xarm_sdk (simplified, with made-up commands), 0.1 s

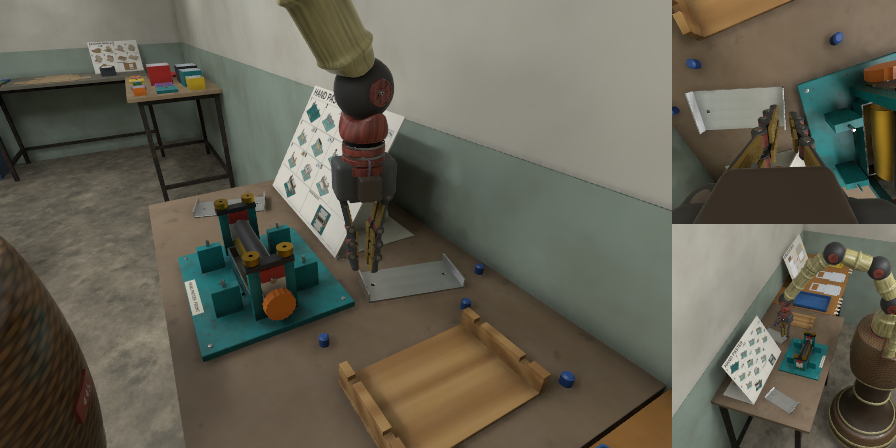R 616 107 65, 0 0 -100, -98 18 0, 16. Base. Camera 388 -384 433, 30 82 -49, 93 -36 -3
arm.set_servo_cartesian([615.6, 106.8, 64.9, -179.8, 0.0, -100.2])
arm.set_gripper_position(105)
base.move(0.0, 0.0, 0.0)

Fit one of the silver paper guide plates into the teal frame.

arm.set_servo_cartesian([615.1, 106.7, 62.4, -179.6, 0.1, -100.0])
